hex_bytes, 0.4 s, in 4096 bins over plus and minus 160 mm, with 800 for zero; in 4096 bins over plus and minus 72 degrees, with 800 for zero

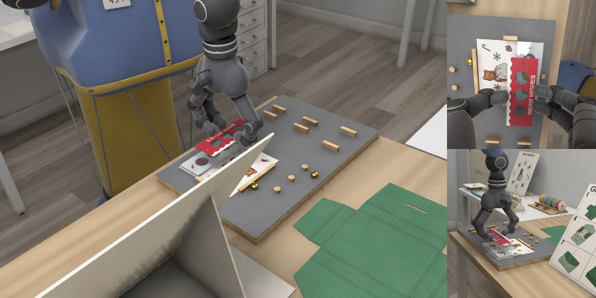R -27 520 766, 1 100 0, -72 1 70, 41, tips 0 -33 159, 15 30 160, -15 30 160. Base. Camera 579, -4 59 81, 100 7 0

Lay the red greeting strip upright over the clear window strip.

9588868CB800800800D44800800800800800800800800800800800800
